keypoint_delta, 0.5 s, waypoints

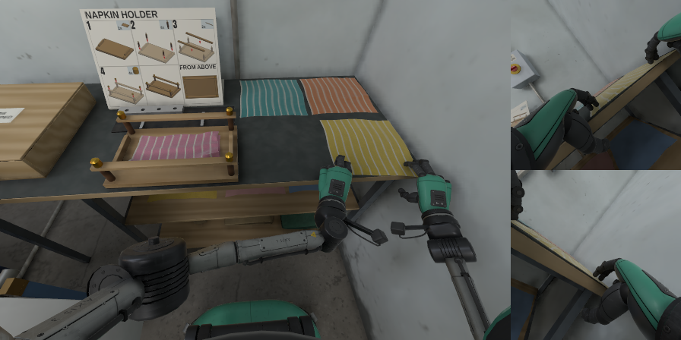R 452 490 350, 14 61 78, 10 -79 60, 67, tips 15 6 124, 23 88 125, 6 88 125, -10 40 66, -21 39 59. L 242 485 348, 23 71 66, -22 70 -68, 68, tips 15 -6 125, 24 -89 126, 6 -89 125, -10 -41 67, -22 -40 59. Base. Head -4 44. Camera 469, 1 79 61, 100 -1 0

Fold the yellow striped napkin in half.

R501501493500497503499505498t500500500i500499500m501499500r500500500l499500500 L501503489501497501499504496t500500500i500503499m500502500r500500499l500500500 B500500500
